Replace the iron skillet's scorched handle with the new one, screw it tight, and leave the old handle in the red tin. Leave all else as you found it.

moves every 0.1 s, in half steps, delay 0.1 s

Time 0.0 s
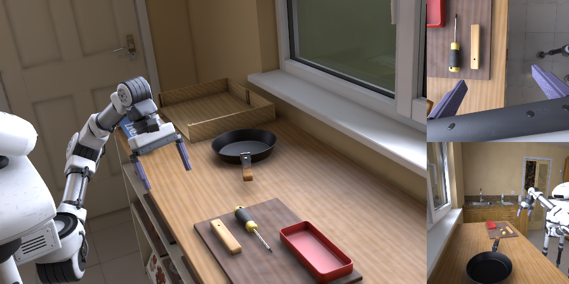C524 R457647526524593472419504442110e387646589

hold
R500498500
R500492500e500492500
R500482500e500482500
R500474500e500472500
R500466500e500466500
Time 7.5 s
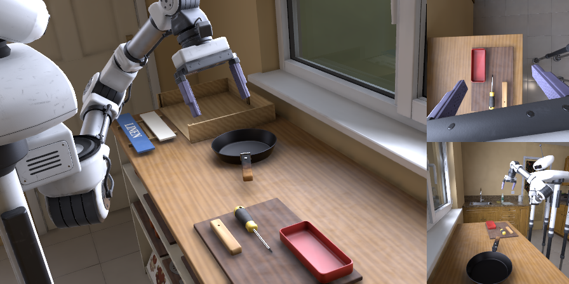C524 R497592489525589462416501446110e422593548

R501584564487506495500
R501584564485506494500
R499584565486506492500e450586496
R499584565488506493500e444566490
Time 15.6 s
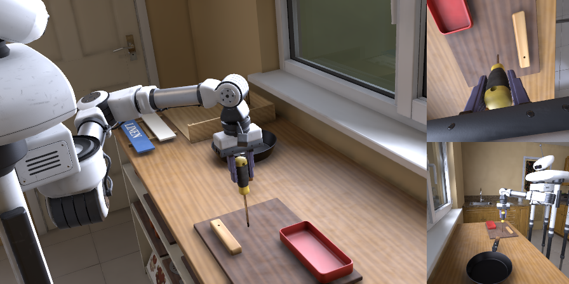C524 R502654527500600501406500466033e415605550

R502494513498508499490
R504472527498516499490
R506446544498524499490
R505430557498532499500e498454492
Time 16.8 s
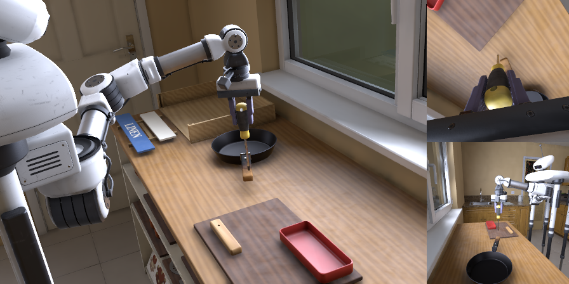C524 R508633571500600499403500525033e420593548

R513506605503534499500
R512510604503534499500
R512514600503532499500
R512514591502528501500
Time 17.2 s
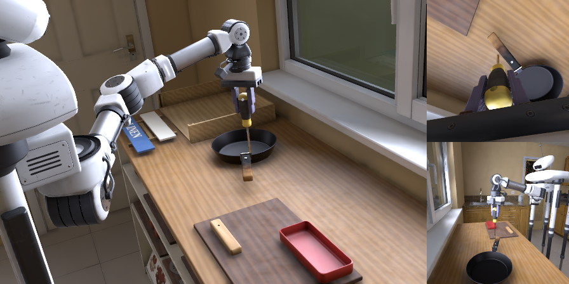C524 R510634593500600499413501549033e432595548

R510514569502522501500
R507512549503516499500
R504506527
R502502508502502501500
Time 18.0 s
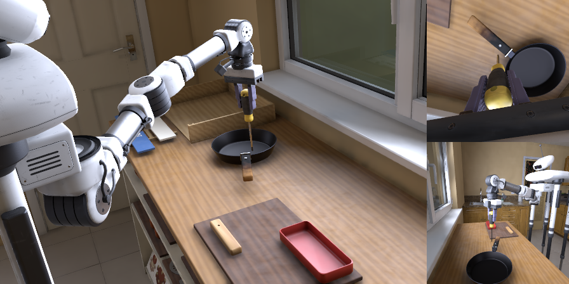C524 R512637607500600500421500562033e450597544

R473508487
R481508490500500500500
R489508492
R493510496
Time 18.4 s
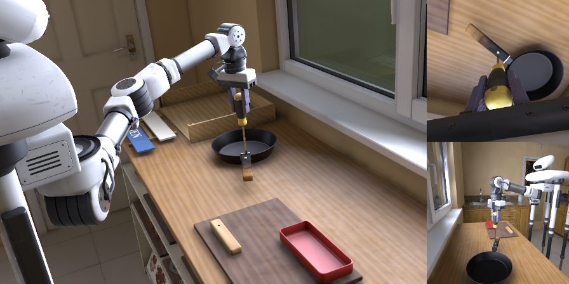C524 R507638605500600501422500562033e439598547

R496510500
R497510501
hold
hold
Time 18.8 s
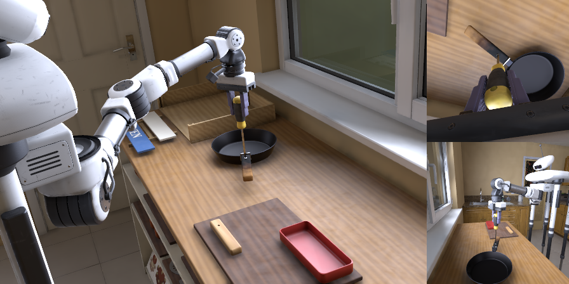C524 R506641604500600500422500562033e436599548

hold
R503500499500478500500
R503502499500442500500
R500504500498416499500
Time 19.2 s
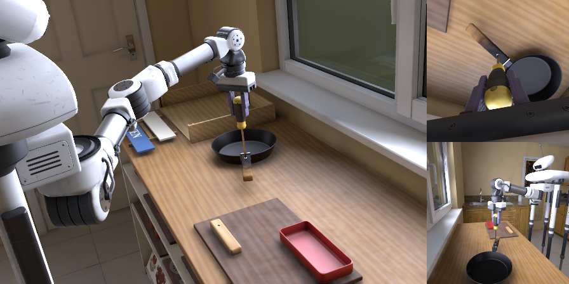C524 R506641604500600500418500557033e437599548

R500504500498408499500
R502506501497406501500
R502504501497406501500
R500504500498406499500
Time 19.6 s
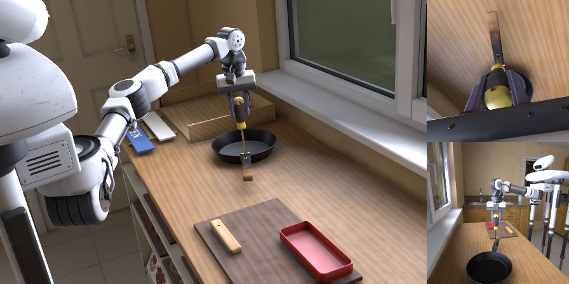C524 R507641604500600500400500494033e437599548

R500504500498408499500
R502504501498408499500
R502504501497406501500
R501504503498406499500
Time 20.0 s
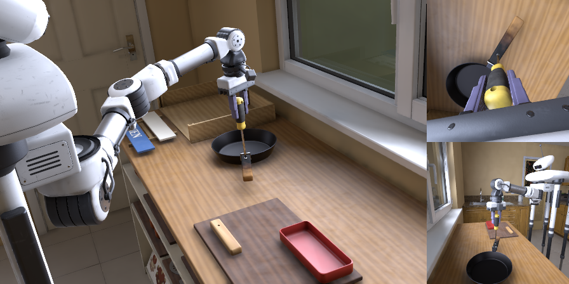C524 R507641604500600500434500424033e437598548

R501504503498406499500
R501504503498406499500
R502504501498408499500
R499504502500408500500
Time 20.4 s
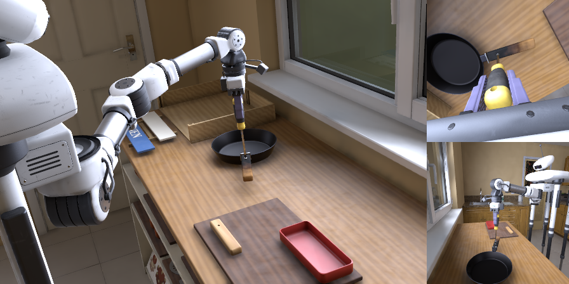C524 R507641605500600500500500400033e437598547

R499502502498406499500
R499504502498406499500
R499504502500406500500
R500504500500406500500
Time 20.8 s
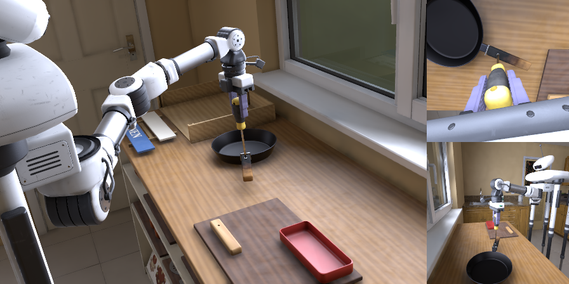C524 R506641605500600500558500418033e437597547

R499504502498406499500
R499504502498408499500
R499504502499408502500
R500504500499406502500
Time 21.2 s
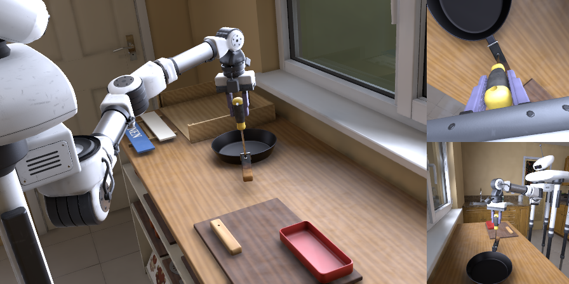C524 R506641605501600500599499484033e437596547

R500504500500406500500
R499504502500406500500
R499506502497406501500
R500506500499408502500
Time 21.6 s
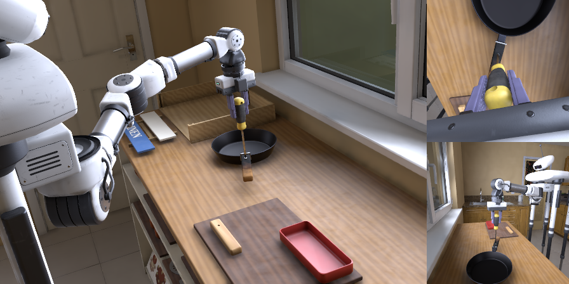C524 R506641605501600500585500553033e436595547

R500504500499408502500
R500504500497406501500
R500506500497406501500
R501506498499406502500
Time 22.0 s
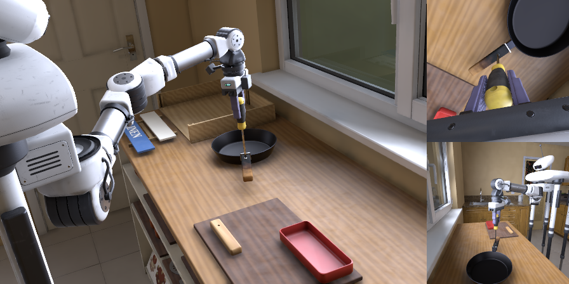C524 R506641605501600500531500595033e436594547

R501504498499406502500
R500504500497422501500
R500504500498458499500
R500504500500488500500
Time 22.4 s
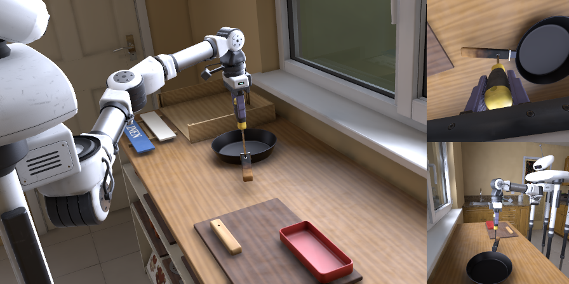C524 R506641604500600500470500595033e436593546

hold
hold
R500498500
R500492500500510500500
R500492500502552501500
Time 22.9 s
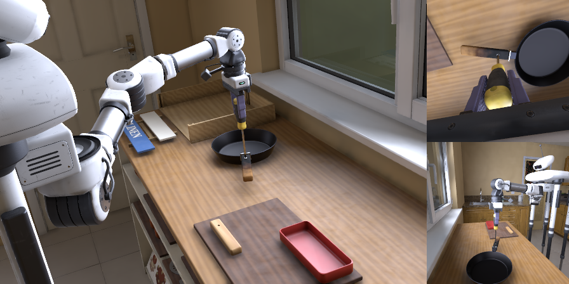C524 R506641604500600500468500595033e436592546

R500494500502594501500
R500498500502614501500
R501500503502618501500
R501500503503618499500
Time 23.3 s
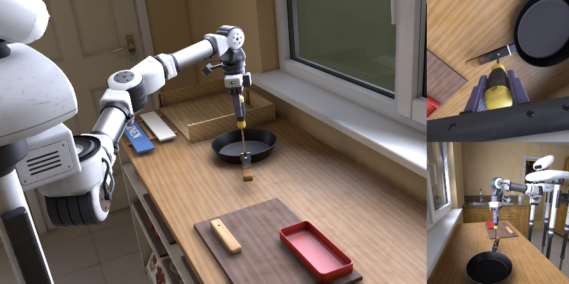C524 R506640604500600500527500596033e437593546

R500500500503618499500
R500500500503618499500
R500500500502618501500
R502500501502618501500
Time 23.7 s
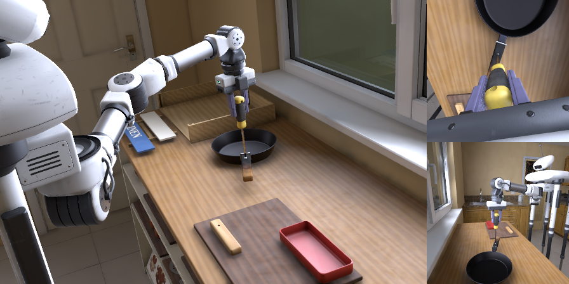C524 R506640605500600500587500549033e437594547

R502500501503618499500
R500500500503618499500
R500500500502620501500
R500498500502620501500
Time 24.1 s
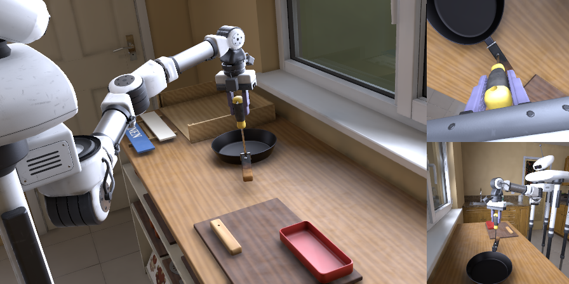C524 R507640605500600500593500463033e437596547

R502498501503618499500
R500500500503618499500
R499500497502618501500
R499500497502618501500
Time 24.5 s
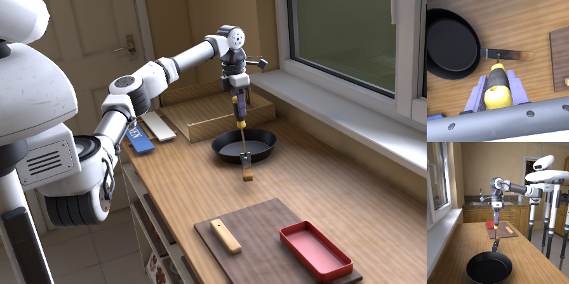C524 R507640605500600501518501402033e437596547

R501500498502618501500
R500500500502618501500
R500500500502620501500
R500500500502620501500
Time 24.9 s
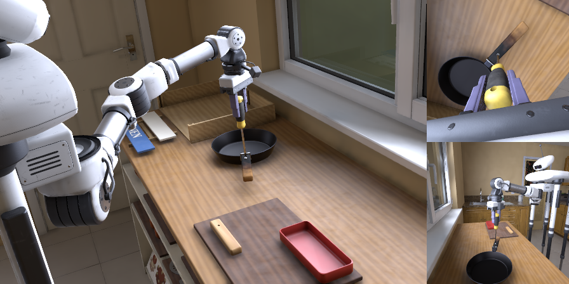C524 R507640604500600500434500425033e437597547

R498502499502610501500
R498506499500568500500
R500510500500516500500
R502508501500454500500
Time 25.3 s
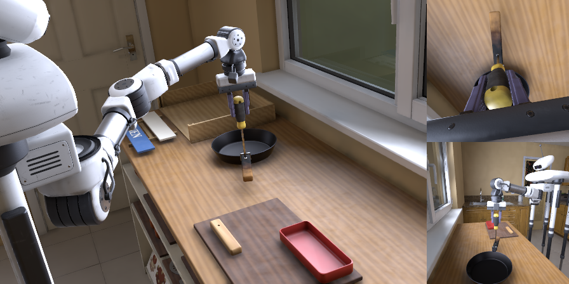C524 R507641604500600500401500486033e437598548

R502506501498406499500
R502504501498384499500
R502504501497380501500
R502504501497380501500
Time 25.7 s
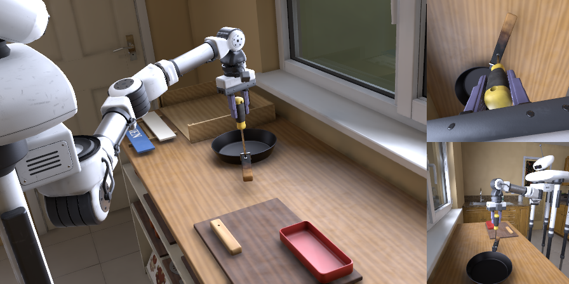C524 R507641604500600500415500447033e437598548

R500504500498378499500
R499504502498378499500
R499504502498380499500
R501504503498380499500
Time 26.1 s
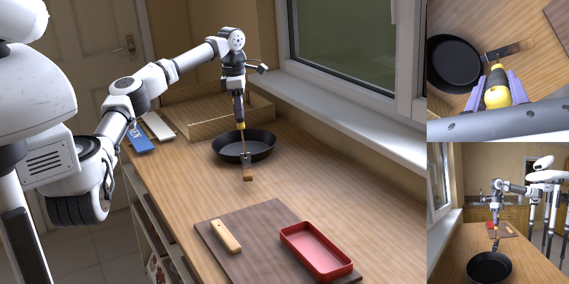C524 R507641605500600500489500401033e437597547

R500504500498378499500
R502504501498378499500
R502504501498380499500
R502504501497380501500
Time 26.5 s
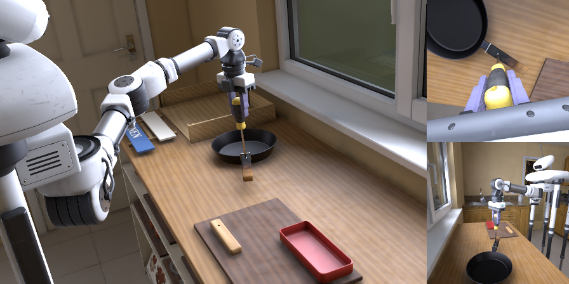C524 R506641605500600500579500438033e437596547

R500504500498380499500
R500504500500380500500
R500504500498378499500
R500504500497378501500
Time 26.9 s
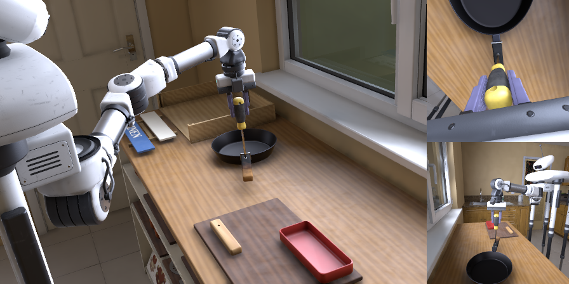C524 R506641605500600500598500522033e437595547

R500504500497380501500
R500504500497380501500
R500504500497378501500
R501504498499378502500
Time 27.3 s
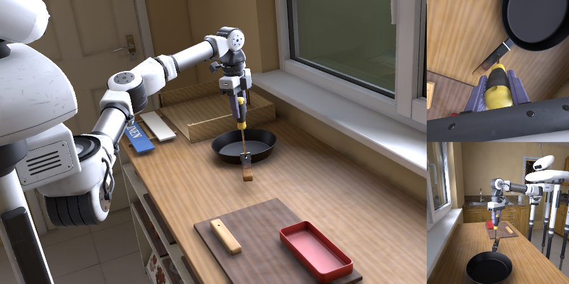C524 R506641605500600500553500585033e437593547

R501504498499388502500
R500504500500430500500
R499504502498474499500
hold
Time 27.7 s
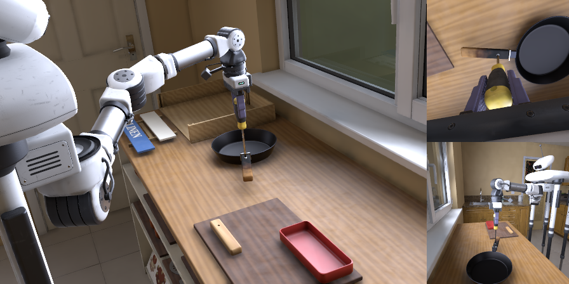C524 R506641604500600501471499596033e436592546

hold
R501498498
R500492500502506501500
R500492500502548501500
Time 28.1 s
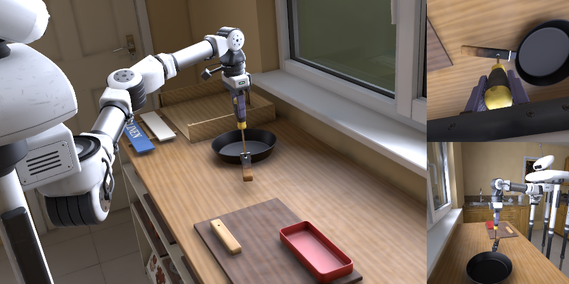C524 R506641604500600500469500595033e436592546

R500496500502594501500
R500500500502614501500
R499498502502618501500
R499498502502618501500
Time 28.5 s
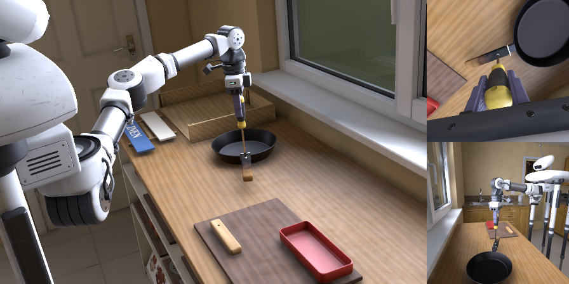C524 R506640604500600500526500596033e437592546

R502500501503618499500
R502500501503620499500
R499500502502620501500
R500500500502618501500
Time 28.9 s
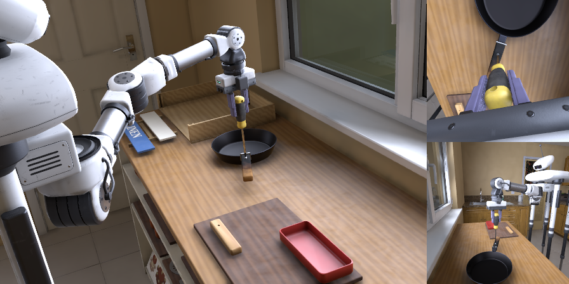C524 R506640605500600501592500539033e437594547

R503500499502618501500
R500500500503618499500
R500500500501618498500
R500500500502618501500
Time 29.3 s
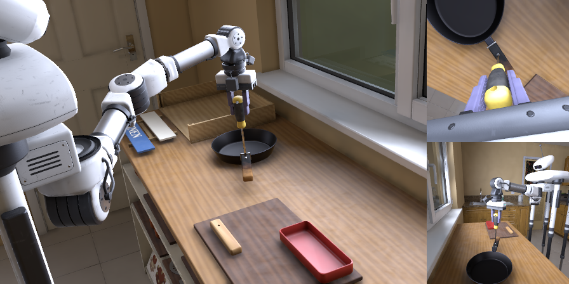C524 R507640605500600501588500453033e437595547

R503500499502618501500
R501498498502620501500
R500498500502620501500
R500498500503618499500
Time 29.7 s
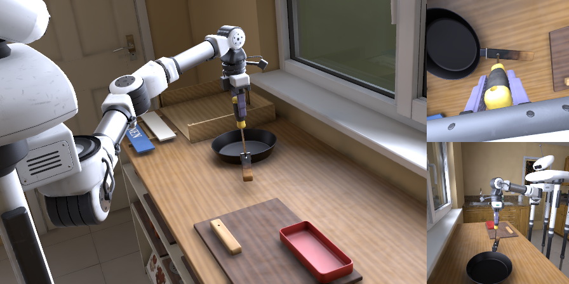C524 R507640605500600500518500402033e437596547

R501500498502618501500
R498500499502618501500
R498500499502618501500
R498502499502618501500
